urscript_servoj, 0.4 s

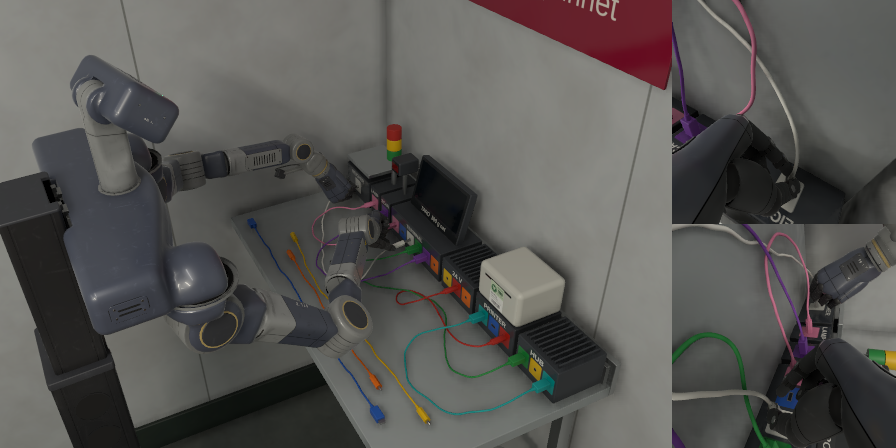R joints -9 58 -62 51 34 -33 -43, 646 167 49, 71 -4 -70, 6 100 0, 6, tips 15 31 124, 16 61 126, 7 44 74, -10 40 65, -22 39 59. L joints 52 68 -79 50 73 -47 -129, 685 460 44, 76 46 -46, 0 71 70, 0, tips 16 -37 124, 16 -56 125, 6 -44 68, -10 -41 61, -21 -40 55. Torso joints 570. Base. Camera -80 -1041 1091, 36 74 -57, 88 -46 -5
servoj([-0.1635, 1.0086, -1.0805, 0.8846, 0.5967, -0.5820, -0.7442]) # right
rq_move(239) # right
set_thumb([0.015, 0.031, 0.124]) # right
set_index([0.016, 0.061, 0.126]) # right
set_middle([0.007, 0.044, 0.074]) # right
set_ring([-0.010, 0.040, 0.065]) # right
set_little([-0.022, 0.039, 0.059]) # right
servoj([0.9093, 1.1849, -1.3786, 0.8745, 1.2806, -0.8142, -2.2579]) # left
rq_move(255) # left
set_thumb([0.016, -0.037, 0.124]) # left
set_index([0.016, -0.056, 0.125]) # left
set_middle([0.006, -0.044, 0.068]) # left
set_ring([-0.010, -0.041, 0.061]) # left
set_little([-0.021, -0.040, 0.055]) # left
set_torso([0.570])
set_base([0.000, 0.000, 0.0000])

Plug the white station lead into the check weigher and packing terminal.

servoj([-0.1684, 0.9964, -1.0813, 0.8598, 0.6211, -0.5584, -0.7672]) # right
rq_move(241) # right
set_thumb([0.015, 0.032, 0.124]) # right
set_index([0.015, 0.061, 0.126]) # right
set_ring([-0.010, 0.040, 0.066]) # right
set_little([-0.021, 0.039, 0.059]) # right
set_thumb([0.017, -0.042, 0.123]) # left
set_index([0.017, -0.053, 0.124]) # left
set_middle([0.006, -0.044, 0.069]) # left
set_ring([-0.010, -0.041, 0.060]) # left
set_base([0.000, 0.000, -0.0001])
